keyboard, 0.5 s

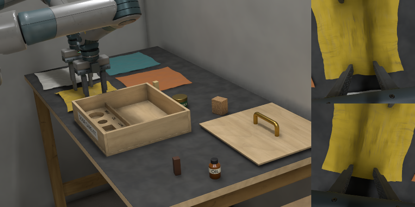R -290 720 1834, 0 100 0, 90 0 43, 58. L -365 720 2004, 0 100 0, -90 0 -43, 58. Base. Camera 741, -3 38 92, 100 9 0

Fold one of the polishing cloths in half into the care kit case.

R> f6 L> f6
